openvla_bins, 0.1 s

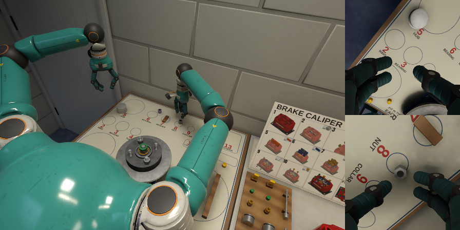R 43 -10 968, -4 75 66, -33 -64 70, 28, tips 0 -23 145, 12 22 146, -12 22 146. L -299 -129 861, -4 74 67, 97 -13 20, 27, tips 0 23 145, 12 -21 146, -12 -22 146. Base. Camera 710, 5 -74 -67

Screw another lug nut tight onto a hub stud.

129 137 134 128 129 129 57 128 128 128 128 128 128 128 128 128 128 128 128 128 128 128 54 128 128 128 128 128 128 128 128 128 128 128 128
